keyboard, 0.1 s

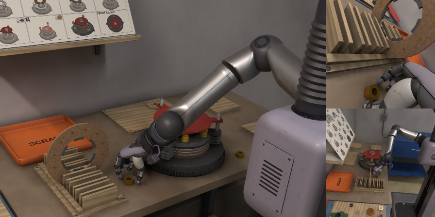R -39 658 995, 0 100 0, -91 0 41, 24, tips 13 14 105, 13 64 106, 6 37 62, -8 34 55. Base. Camera 676, 3 41 91, 100 -8 0

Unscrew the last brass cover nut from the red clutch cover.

> a1 r6
